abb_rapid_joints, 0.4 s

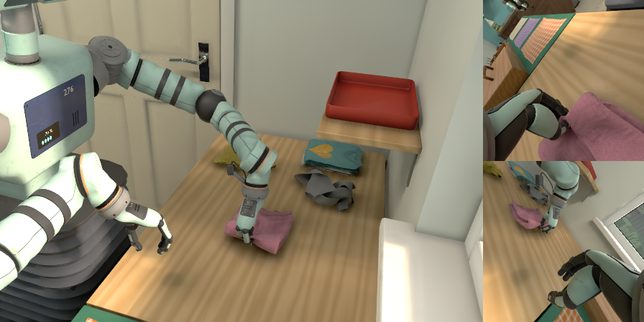R joints 58 63 -59 144 69 -98 101, 381 -129 152, 0 0 -100, 94 35 0, 30, tips 13 18 104, 18 61 105, 3 61 105. L joints 65 34 -57 78 101 -86 -18, 527 83 46, 6 31 -95, 3 95 31, 0, tips 9 -38 102, 19 -44 105, 2 -48 105. Torso joints 228. Base. Camera 728 -653 723, -25 82 -52, 95 31 2
T_ROB_R: MoveAbsJ [58.0,62.9,-58.7,144.2,68.8,-98.5,101.2], vmax, fine, tool0;
T_ROB_R: g_MoveTo 30.0;
T_ROB_R: Set_thumb [12.6,18.1,104.3];
T_ROB_R: Set_index [18.0,60.7,105.2];
T_ROB_R: Set_middle [3.5,60.7,105.4];
T_ROB_L: MoveAbsJ [65.0,33.6,-57.2,77.9,100.6,-86.5,-18.2], vmax, fine, tool0;
T_ROB_L: g_MoveTo 0.0;
T_ROB_L: Set_thumb [8.8,-37.5,101.6];
T_ROB_L: Set_index [18.9,-44.3,104.7];
T_ROB_L: Set_middle [2.3,-48.1,105.3];
Set_torso [227.9];
Set_base [0.0,0.0,0.0];

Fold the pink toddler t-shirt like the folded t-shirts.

T_ROB_R: Set_thumb [12.5,18.6,104.3];
T_ROB_R: Set_index [18.0,60.1,105.1];
T_ROB_R: Set_middle [3.5,60.2,105.3];
T_ROB_L: MoveAbsJ [65.6,37.6,-55.1,81.5,105.1,-88.2,-17.9], vmax, fine, tool0;
T_ROB_L: Set_thumb [15.8,-60.5,89.6];
T_ROB_L: Set_index [16.1,-26.4,95.7];
T_ROB_L: Set_middle [3.6,-37.2,100.0];
